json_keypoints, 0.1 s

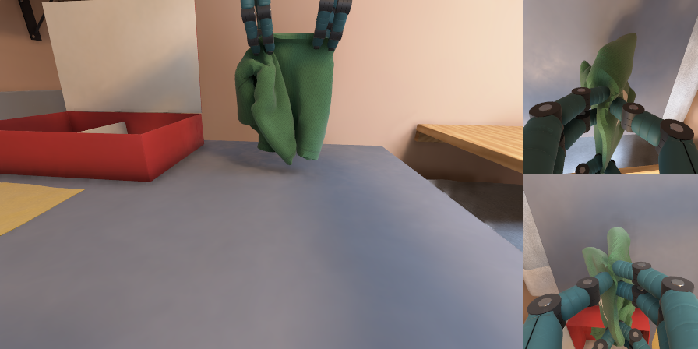R 615 -29 1027, 13 11 -99, -99 1 -13, 0, tips 0 -7 142, 12 9 145, -12 9 145. L 616 70 1022, 14 -11 -98, 99 2 14, 0, tips 0 6 142, 12 -8 145, -12 -9 145. Base. Head 8 22. Camera 190 13 966, 92 13 -37, 14 -99 0
{"right": {"points": [599.7, -43.0, 1145.5, 625.1, -29.3, 1028.5, 605.2, -29.1, 1026.0], "thumb": [0.0, -6.6, 142.2], "index": [11.5, 9.4, 144.7], "middle": [-11.5, 9.3, 144.7]}, "left": {"points": [600.0, 82.5, 1140.3, 626.3, 69.9, 1023.5, 606.5, 69.5, 1020.8], "thumb": [0.0, 6.2, 142.0], "index": [11.5, -8.2, 144.7], "middle": [-11.5, -8.9, 145.1]}, "base": [0.0, 0.0, 0.000], "head": [0.138, 0.384]}

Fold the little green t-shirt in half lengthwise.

{"right": {"points": [583.7, -43.6, 1145.0, 608.1, -30.1, 1027.8, 588.2, -29.8, 1025.4], "thumb": [0.0, 7.5, 134.6], "index": [11.5, -4.0, 138.7], "middle": [-11.5, -4.2, 138.5]}, "left": {"points": [584.4, 82.6, 1140.0, 609.6, 70.8, 1022.8, 589.8, 70.5, 1020.3], "thumb": [0.0, -8.6, 133.9], "index": [11.5, 4.1, 139.3], "middle": [-11.5, 5.2, 138.8]}, "base": [0.0, -0.1, 0.000]}
